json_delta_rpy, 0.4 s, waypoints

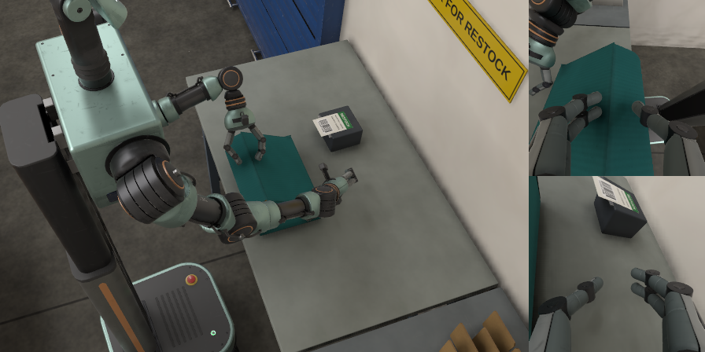R 653 -44 66, 61 53 -59, 79 -30 54, 38, tips 0 -28 145, 12 27 147, -12 27 146. L 391 70 184, -9 -70 -71, -99 12 0, 41, tips 0 30 145, 12 -29 146, -12 -29 146. Base. Camera 30 -831 1475, 24 52 -82, 91 -42 0

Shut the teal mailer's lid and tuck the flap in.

{"right": {"position": {"x": -6.4, "y": 0.2, "z": -0.2}, "thumb": {"thumb_x": 0.0, "thumb_y": 0.7, "thumb_z": -0.3}, "index": {"index_x": 0.0, "index_y": 0.4, "index_z": 0.0}, "middle": {"middle_x": 0.0, "middle_y": 0.1, "middle_z": -0.1}}, "left": {"position": {"x": -0.4, "y": -1.0, "z": -4.5}, "rotation": {"roll": -0.8, "pitch": -5.9, "yaw": 0.5}, "grip": 0.32, "thumb": {"thumb_x": 0.0, "thumb_y": 0.1, "thumb_z": 0.0}, "index": {"index_x": 0.0, "index_y": -0.2, "index_z": 0.0}, "middle": {"middle_x": 0.0, "middle_y": 1.2, "middle_z": -0.1}}, "base": {"forward": 0.1, "left": -0.1, "turn_left": 0.0}}
